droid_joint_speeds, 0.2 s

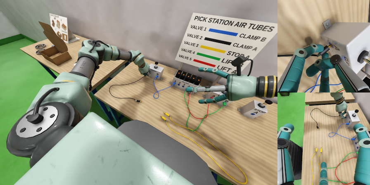R joints 60 34 -35 122 -116 95 -97, 436 -30 318, 9 81 -58, 83 -38 -40, 142, tips 0 -82 147, 71 41 147, -71 41 147. L joints 87 44 -114 74 -105 42 27, 672 320 52, 47 -15 -87, 88 9 46, 19, tips 0 -28 101, 12 -2 146, -12 -2 145. Torso joints 428. Base. Head 33 52. Camera 90 41 606, 52 33 -79, 54 -84 0

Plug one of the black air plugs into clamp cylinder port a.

[0.00, 0.00, 0.00, -0.01, 0.00, 0.00, -0.01, 0.00, 0.000, 0.000, 0.000, 0.000, 0.000, 0.000, 0.000, 0.000, 0.000, 0.19, -0.20, -0.32, 0.13, -0.70, 0.21, 0.58, 0.97, 0.000, 0.000, 0.000, 0.000, 0.000, 0.000, 0.000, 0.000, 0.000, 0.000, 0.000, 0.000, 0.00, 0.00, 0.00]
